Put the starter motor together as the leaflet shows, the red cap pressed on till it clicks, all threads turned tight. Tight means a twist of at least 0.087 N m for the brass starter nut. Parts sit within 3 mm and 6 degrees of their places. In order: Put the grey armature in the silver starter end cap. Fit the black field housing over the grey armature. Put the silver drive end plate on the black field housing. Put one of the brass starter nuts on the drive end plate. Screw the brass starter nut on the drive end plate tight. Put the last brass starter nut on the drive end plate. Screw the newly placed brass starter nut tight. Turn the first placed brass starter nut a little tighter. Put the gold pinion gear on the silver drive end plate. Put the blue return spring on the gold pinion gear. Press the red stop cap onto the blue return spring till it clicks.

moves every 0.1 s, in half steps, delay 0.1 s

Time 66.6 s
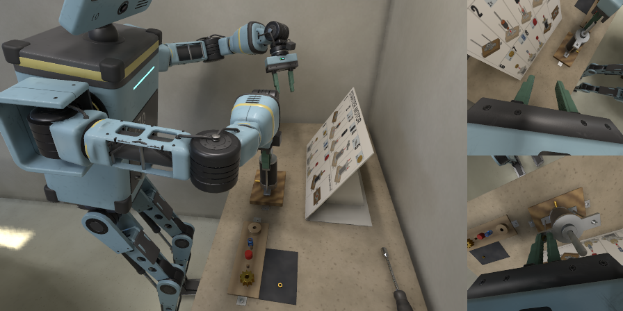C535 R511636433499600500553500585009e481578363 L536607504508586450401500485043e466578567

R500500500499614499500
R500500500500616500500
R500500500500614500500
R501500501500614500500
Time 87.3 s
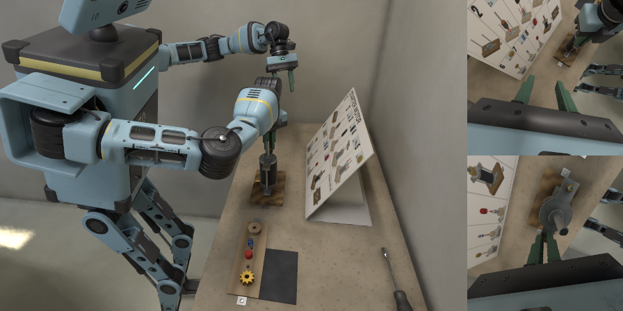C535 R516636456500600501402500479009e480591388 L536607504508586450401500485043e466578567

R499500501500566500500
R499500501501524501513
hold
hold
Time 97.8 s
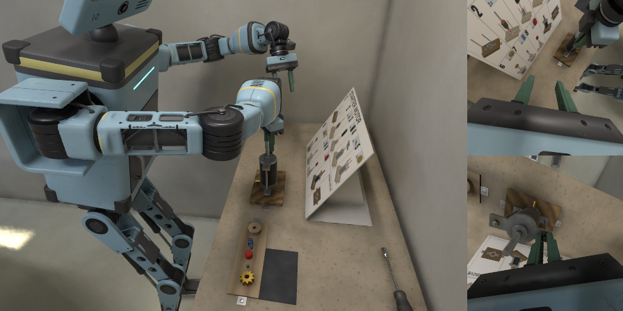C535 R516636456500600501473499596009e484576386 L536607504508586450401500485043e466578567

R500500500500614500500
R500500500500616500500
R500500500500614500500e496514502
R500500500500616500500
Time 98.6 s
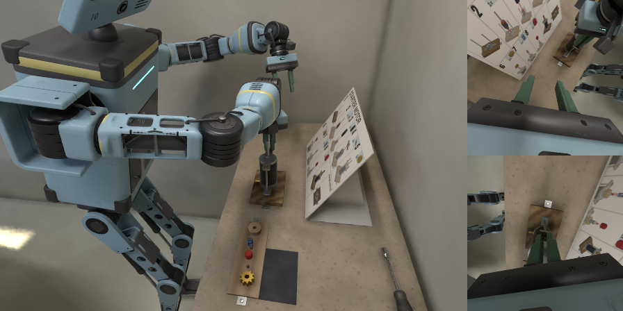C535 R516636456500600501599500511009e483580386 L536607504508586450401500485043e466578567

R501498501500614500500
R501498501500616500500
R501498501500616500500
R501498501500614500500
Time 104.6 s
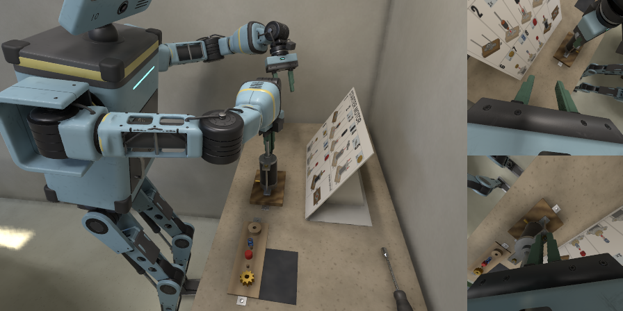C535 R516636456500600500572500570009e483578386 L536607504508586450401500485043e466578567

R499498501500616500500
R500498503500614500500
R500498503500614500500
R500498503501614499500
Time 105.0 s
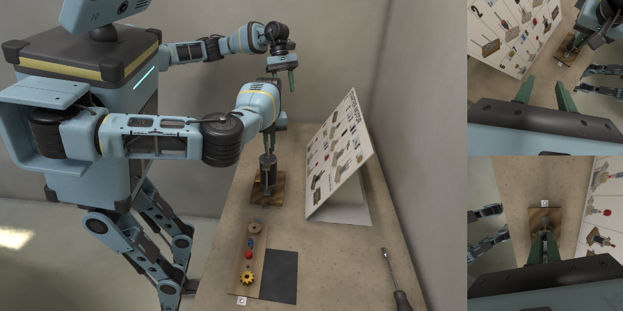C535 R516636456499600500599501489009e483580386 L536607504508586450401500485043e466578567

R500498503501614499500
R500498503500616500500
R500498503500616500500
R501498501500614500500
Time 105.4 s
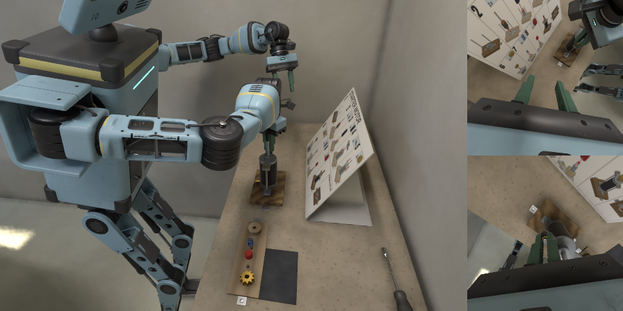C535 R515636456499600500555501417009e482583386 L536607504508586450401500485043e466578567

R501498501500614500500
R501498501500614500500
R501498501500616500500e494520503
R501498501500616500500
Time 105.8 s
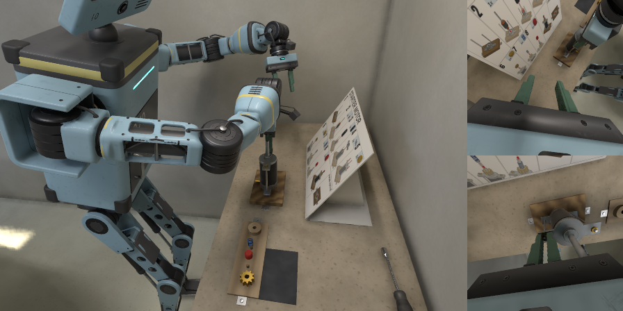C535 R515636456499600501462500408009e481587387 L536607504508586450401500485043e466578567

R501498501500616500500
R501498501500616500500
R500498500500616500500
R500498500500606500500
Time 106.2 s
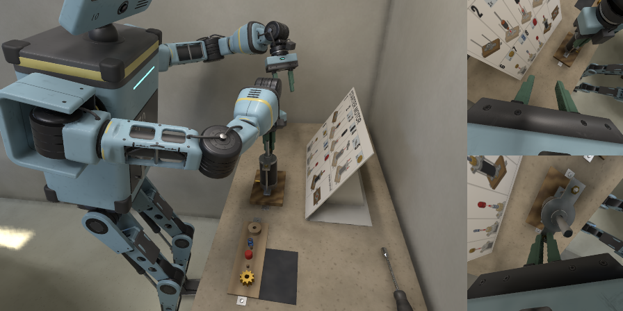C535 R516637456499600501408500460009e480590388 L536607504508586450401500485043e466578567

R500498500500566500500
R500496500500524500513
hold
hold
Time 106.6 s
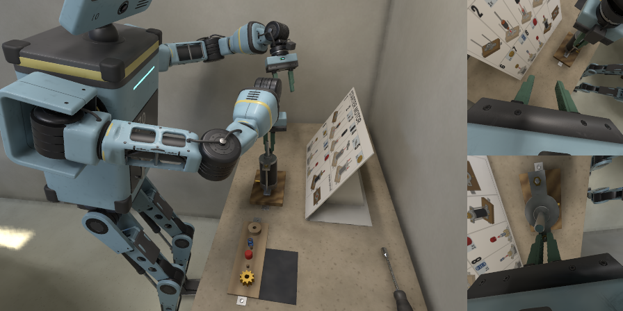C535 R516636456500600501401499510012e479592389 L536607504508586450401500485043e466578567

hold
R500502500500492500500
R500502500500452500500
R500500500500408500500
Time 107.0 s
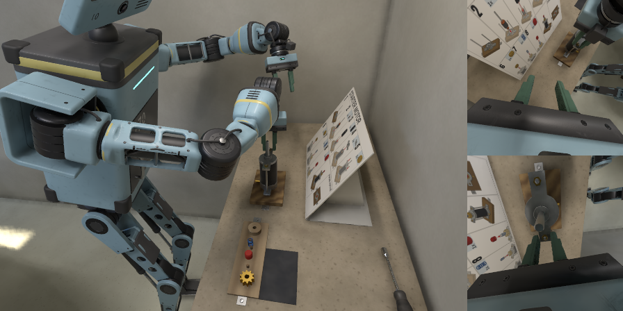C535 R516636456500600501400500508022e479592389 L536607504508586450401500485043e466578567

R500500500500388500500
R500500500500384500500
R500500500500384500500
R499500499500386500500
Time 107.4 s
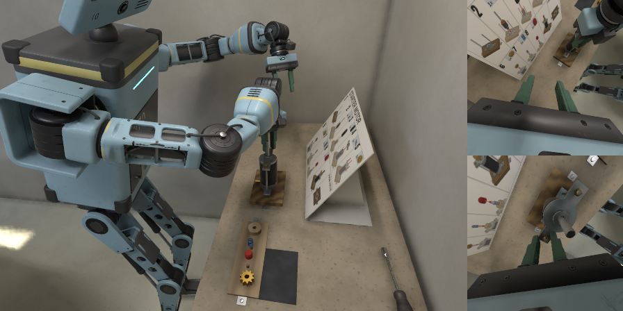C535 R516636456499600501423500436022e481588388 L536607504508586450401500485043e466578567

R500500500500386500500
R501500499500386500500
R500500500500384500500
R500500500501384499500
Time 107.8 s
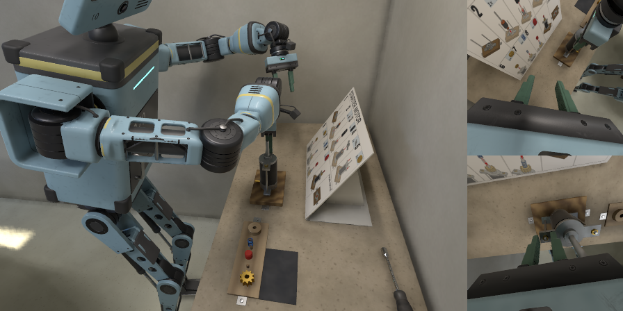C535 R516636456499600501510501400022e482583387 L536607504508586450401500485043e466578567

R500500500500384500500e501494496
R501498499500386500500
R500498500500386500500
R500498500500384500500
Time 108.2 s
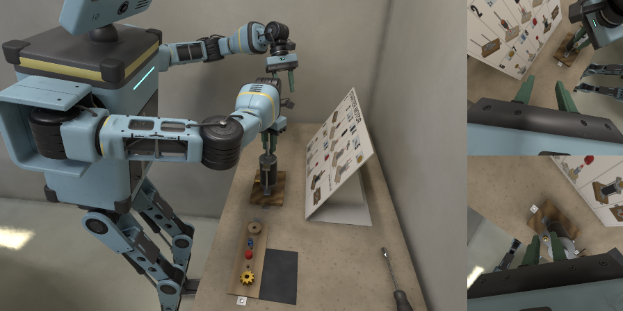C535 R516636456499600500576501435022e483582387 L536607504508586450401500485043e466578567

R500502500500384500500
R500500500500386500500
R500500500500386500500
R500500500501384501500
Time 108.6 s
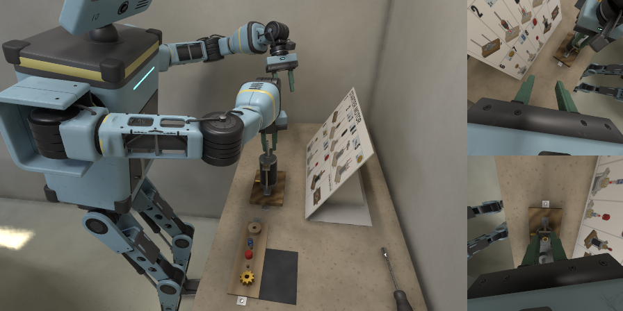C535 R516636456500600500599500516022e483579386 L536607504508586450401500485043e466578567

R500500500500386500500
R501500499500386500500
R500500500500384500500
R500500500500386500500
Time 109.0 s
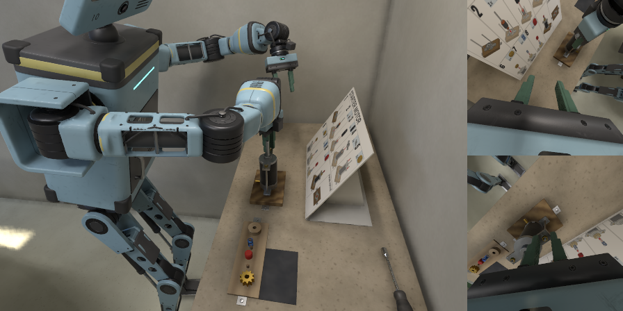C535 R516636456500600501541499591022e484577386 L536607504508586450401500485043e466578567

R500500500500386500500
R500498500500392500500
R500500500500432500500
hold
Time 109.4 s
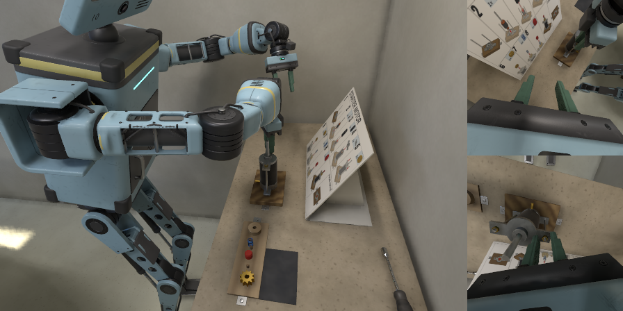C535 R516636456500600501469499595022e484575386 L536607504508586450401500485043e466578567

hold
hold
R500500500500500500478
hold
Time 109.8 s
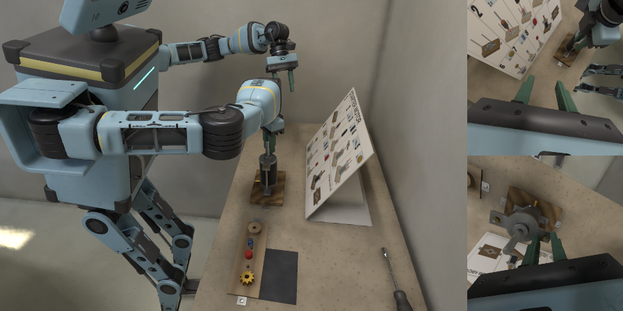C535 R516636456500600501459499591022e484575386 L536607504508586450401500485043e466578567

hold
hold
R500500500500508500500
R500500500500544500500
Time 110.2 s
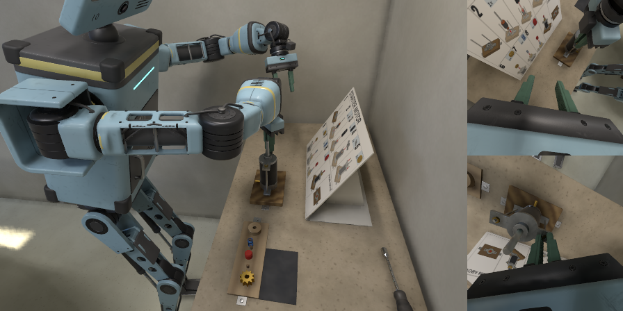C535 R516636456500600501461499592009e484575386 L536607504508586450401500485043e466578567

R500500500500584500500
R500500500500602500500
R500500500500604500500e497514500
R500500500500604500500
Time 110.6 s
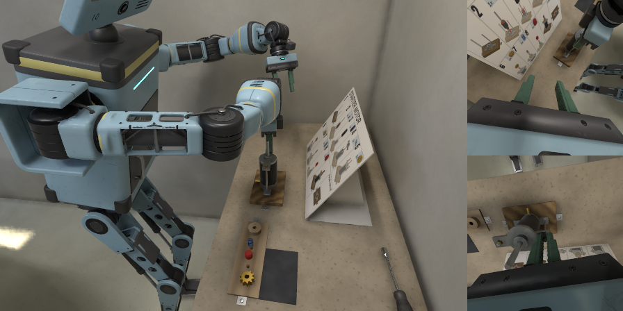C535 R516636456500600501520499598009e484576386 L536607504508586450401500485043e466578567

R499498501500604500500
R499498501500604500500
R499498501500606500500
R499498501500606500500
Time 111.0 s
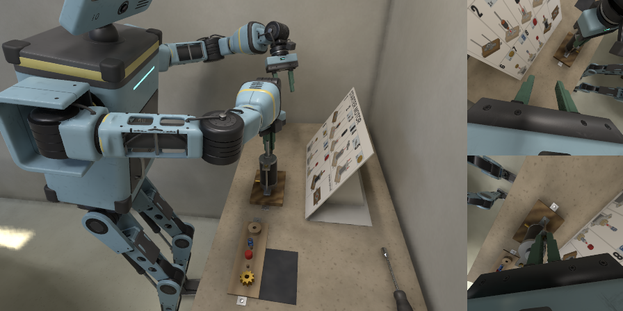C535 R516636456500600500584500554009e483578386 L536607504508586450401500485043e466578567

R499498501500604500500
R499498501501604501500
R499498501501606501500
R500498503500606500500
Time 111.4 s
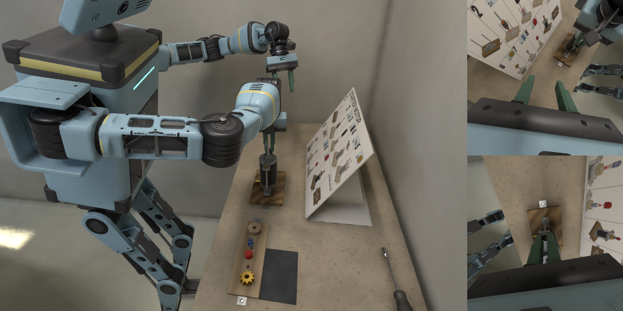C535 R516636456499600501597501477009e483580386 L536607504508586450401500485043e466578567

R500498503500604500500
R500498503500604500500
R500498503500604500500
R500498503500604500500
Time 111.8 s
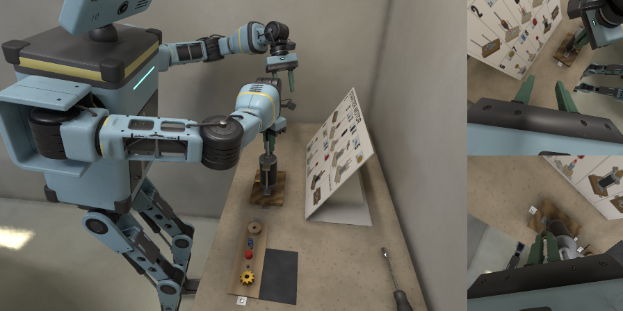C535 R516636456499600500543501410009e482583387 L536607504508586450401500485043e466578567

R500498503501606499500
R500498503501604499500
R501498501500600500500
R500498503500582500500
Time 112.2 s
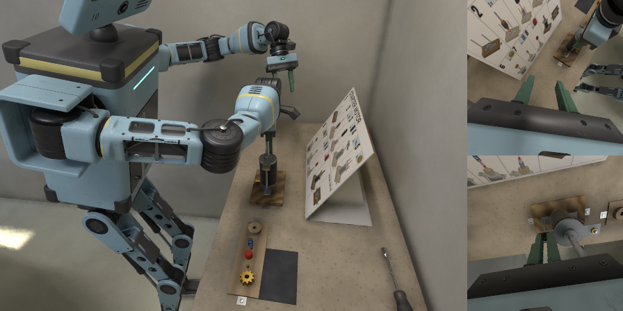C535 R516636456499600500476500403009e482585387 L536607504508586450401500485043e466578567

R500498503500562500500
R500498503503554500500e496514502
R500498503501552499500
R500498500500552500500
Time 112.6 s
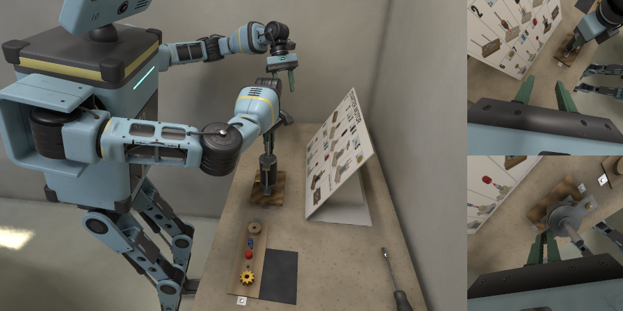C535 R516636456499600501430500429009e481588387 L536607504508586450401500485043e466578567

R500498503500552500500
R500498503500552500500
R501498501500550500500
R500498500501532499500
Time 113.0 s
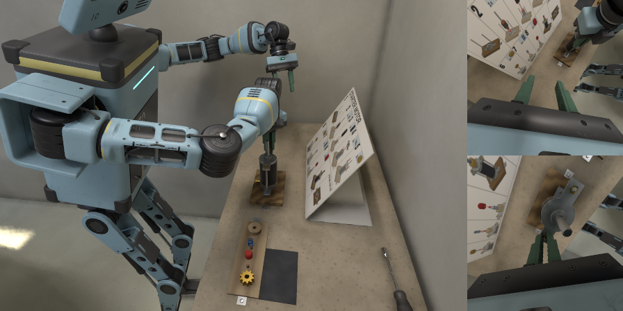C535 R516636456499600501410499456010e480589388 L536607504508586450401500485043e466578567

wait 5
R500496500
hold
hold
R500496500500502500510
R500496500500502500509
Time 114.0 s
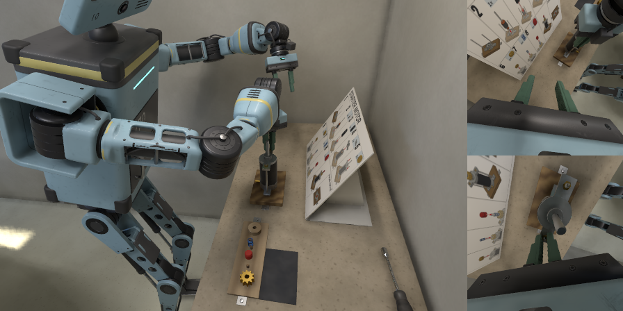C535 R516636456500600501407500464010e480590388 L536607504508586450401500485043e466578567

hold
hold
hold
hold
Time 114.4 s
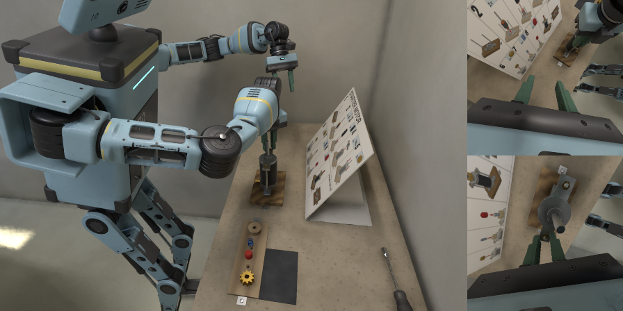C535 R516636456500600501406500465019e480589388 L536607504508586450401500485043e466578567

hold
hold
hold
R500502500
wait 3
R496474496500496500500
